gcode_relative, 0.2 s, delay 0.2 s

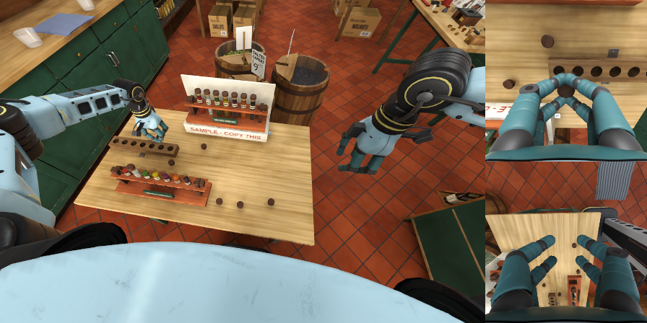R 384 -220 312, 0 0 -100, -100 2 0, 30, tips 19 -23 131, 19 23 131, -19 23 131, -19 -23 131. L 516 429 116, 0 0 -100, 0 100 0, 0, tips 19 4 130, 19 -6 131, -19 -5 130, -19 5 130. Base. Head 9 59. Camera 121 12 686, 50 8 -86, 16 -99 0

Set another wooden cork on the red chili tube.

T1 G91 G1 X0.5 Y0.0 Z-0.2 A0.0 B0.0 C0.0 S29.6
T2 G91 G1 X-20.5 Y9.6 Z12.4
